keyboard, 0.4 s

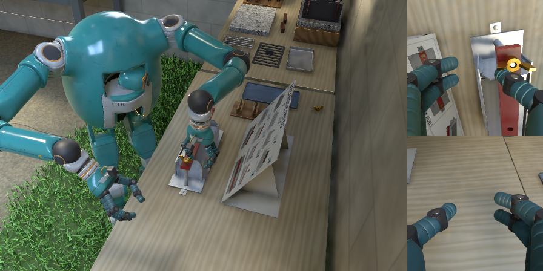R -168 887 685, 74 61 -28, -35 0 -94, 45, tips 0 -31 146, 12 30 146, -12 31 146. L 13 920 904, 2 100 -1, -89 2 46, 43, tips 0 32 146, 12 -28 146, -12 -28 146. Base. Camera 1066, 2 67 74, 100 -3 0

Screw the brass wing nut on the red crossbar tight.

L> a34 s12 q7 x5 thumb 0 -2 0
